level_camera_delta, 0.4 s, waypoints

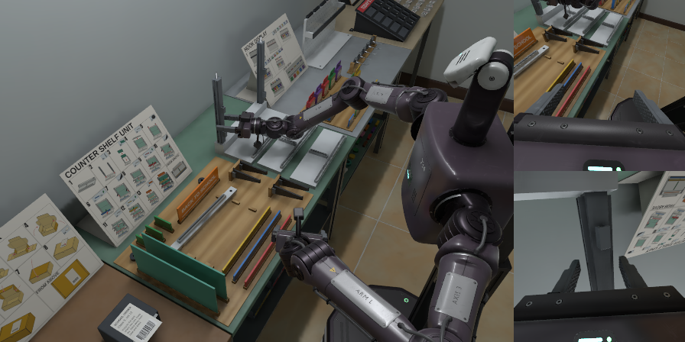R -140 993 1318, -99 -2 15, -15 0 -99, 61. L 114 906 711, 13 58 81, 99 -1 -15, 110. Base. Camera 1137, 0 69 72, 100 0 0

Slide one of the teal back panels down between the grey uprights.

R557502490499499499500 L500500500 B500500500
